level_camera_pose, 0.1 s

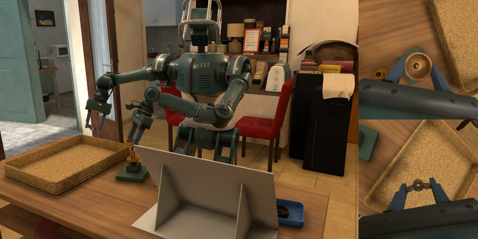R -403 419 1317, -21 88 -42, -90 -34 -26, 51. L -203 435 1172, -42 88 -22, -49 -1 87, 57. Base. Camera 598, -1 28 96, 100 2 0
R399605579479588458410466474051 L449609543458588478451499587057 B500500500

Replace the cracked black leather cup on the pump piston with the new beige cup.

R399605579479588458410466474041 L449610543458588478451499587047
